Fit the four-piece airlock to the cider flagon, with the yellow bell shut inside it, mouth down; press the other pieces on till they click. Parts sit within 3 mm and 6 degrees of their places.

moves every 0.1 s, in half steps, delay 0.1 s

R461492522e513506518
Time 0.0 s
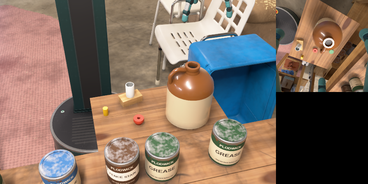C540 R552606482500600500516500401148t500416653i573542653m427542653e496533503

R457500515500504500500t500506500i495497500m505497500e503528516
R452512500499512499500t500512500i490494500m510494500e501526507
R446526481497522497500t500511500i490494500m510494500e495522497
R437538462496532496500t500509500i491495500m509495500
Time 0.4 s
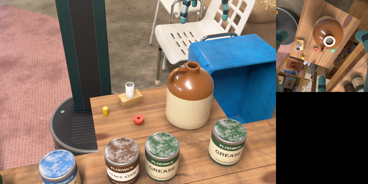C540 R549608480499600499511499401133t500425653i565537653m435537653e494540503

R432542451492538491500t500506500i491495500m509495500
R425544452492538491500t500505500i491495500m509495500
R420548459496538496500t500505500i491495500m509495500
R429544456497538497500t500507500i491495500m509495500
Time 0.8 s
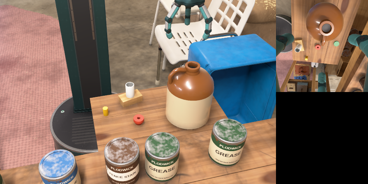C540 R535620468503600495481496402109t500434653i553530653m447530653e479561501

R427548461500538497500t500508500i490494500m510494500
R425548465500538497500t500508500i490494500m510494500
R422546470500538497500t500508500i490494500m510494500
R421544474500538497500t500508500i490494500m510494500
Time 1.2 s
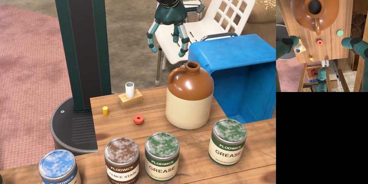C540 R522629460502600494458496409087t500443653i542524653m458524653e470568500

R420542480503538497500t500508500i495497500m505497500
R423540486503538497500t500510500i495497500m505497500
R425538492503536497500t500512500
R432534496503532497500t500505499i491495498m509495498
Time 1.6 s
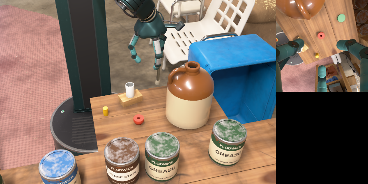C540 R505638456503600496433499426065t500457653i534520653m466520653e455580503

R445526498501526499500t500515496i479488493m521488493
R462516502501518499500t500504499i497498499m503499499
R476508503501510499500t500499501i508504502m492504502
R489504502500504500500t500495502
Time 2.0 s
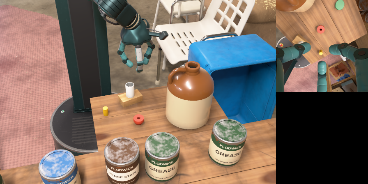C540 R497642456504600497423501437048t500464652i526515651m473515651e449585507

hold
R497502500500500500500
hold
R497504500
R497512500e524502497
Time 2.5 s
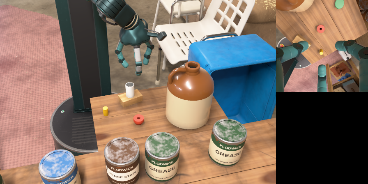C540 R496642456504600496422501437060t500462653i533519653m467519653e449585507

R497524500e524514497
R497534500e524528497
R497544500e524534497
R497552500e524536497
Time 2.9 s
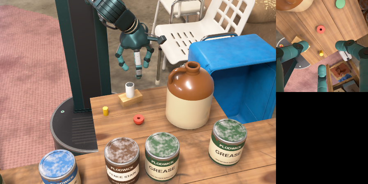C540 R497647457504600496422501437060t500462653i533519653m467519653e449589507

R497554500e524534497
R497552500e524534497
R497548500e521534497
R497546500e521534497
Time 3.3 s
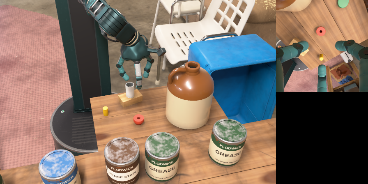C540 R497658457504600497422501437060t500462653i533519653m467519653e449598507

R497542500e521534497
R497542500e521534497
R497544500e521534497
R497542500e521534497
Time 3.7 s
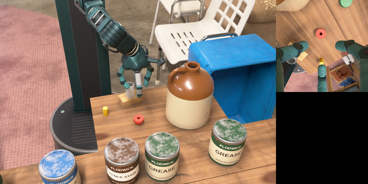C540 R497667456504600496422501437060t500462653i533519653m467519653e449607507

R497542500e521534497
R497542500e521534497
R497544500e521534497
R497544500e520534498
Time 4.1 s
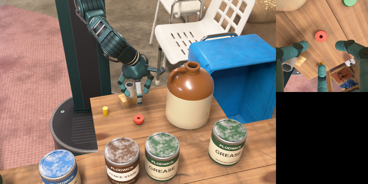C540 R497677456504600496422501437060t500462653i533519653m467519653e449618507

R497544500e520534498
R496542501e520534498
R496540501e520534498
R497540500e520534498
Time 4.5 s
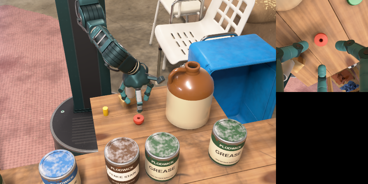C540 R497685457504600496422501437060t500462653i533519653m467519653e449627507

R497536500e520534498
R497528500e520530498
R497516500e520516498
hold
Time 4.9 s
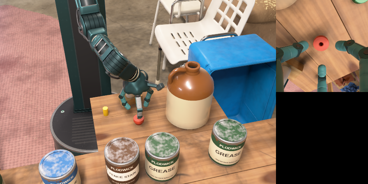C540 R496692456504600496422501437060t500462653i533519653m467519653e449635507

hold
hold
hold
R499516501503500503500
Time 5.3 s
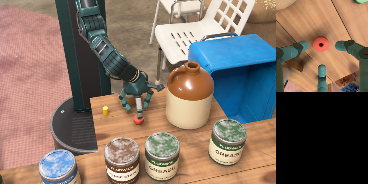C540 R497692456504600496422501437060t500462653i533519653m467519653e449635507

R501530501507500507500
R501540501
R500542500503500503500
R496540501
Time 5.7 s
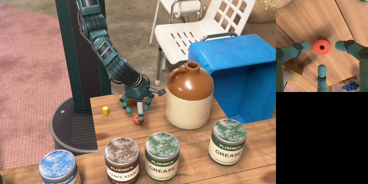C540 R497697457500600499422500437060t500462653i533519653m467519653e451632505

R497530500
R496518501
hold
hold
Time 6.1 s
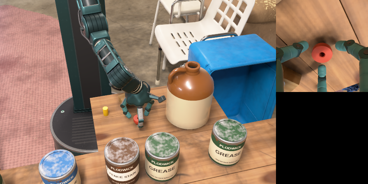C540 R497704457500600500422500437060t500462653i533519653m467519653e452631504

R497500500
hold
Rt500503500i497498500m503498500
Rt500509500i492496500m508496500
Rt500512500i489494500m511494500
Rt500512500i490494500m510494500
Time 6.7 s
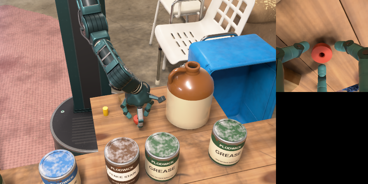C540 R497703457500600500422500437049t500468653i528516653m472516653e452631504

Rt500504499i495497498m506497498
Rt500507497i490494495m510494495
Rt500512494i484491492m516491492
Ri484491493
